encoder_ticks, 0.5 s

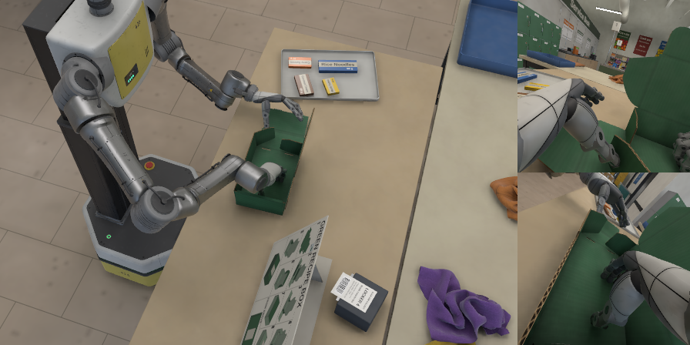R joints 56 43 -85 101 65 -31 -8, 576 -51 18, 6 1 -100, 18 98 2, 71, tips 11 6 134, 25 93 135, 7 93 135, -11 95 131. L joints -12 17 -25 106 -41 -24 111, 549 182 67, 63 -57 -53, -76 -60 -25, 104, tips 9 12 132, 25 -112 135, 7 -113 135, -12 -113 131. Torso joints 802. Base. Camera 906 -1062 1713, -19 52 -83, 94 35 1
2688,2538,1079,3197,2784,1695,1957,71,11,6,134,25,93,135,7,93,135,-11,95,131,1917,2241,1763,3256,1584,1778,3316,104,9,12,132,25,-112,135,7,-113,135,-12,-113,131,802,0,0,2048

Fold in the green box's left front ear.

2678,2534,1072,3179,2797,1715,1932,68,11,10,133,25,94,135,7,92,135,-11,95,131,1979,2207,1723,3205,1595,1782,3302,104,9,9,133,25,-112,135,7,-113,135,-12,-113,132,801,0,0,2048
